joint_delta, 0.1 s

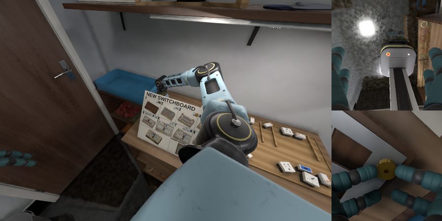R joints 93 70 -124 70 -80 60 132, 466 -541 42, 3 -4 -100, 71 71 -1, 19, tips 18 -18 109, 19 17 108, -19 13 108, -19 -15 107. L joints 118 30 -115 84 -65 83 -42, 523 142 271, 0 0 -100, 0 -100 0, 112, tips 19 66 131, 19 -66 131, -19 -66 131, -19 66 131. Torso joints 703. Base. Head -54 46. Camera 101 -67 624, 40 -57 -72, -81 -58 0

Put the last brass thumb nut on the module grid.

R505508495508485510790485t500502499i500496498m500501499r500500500 B500500500 E501500
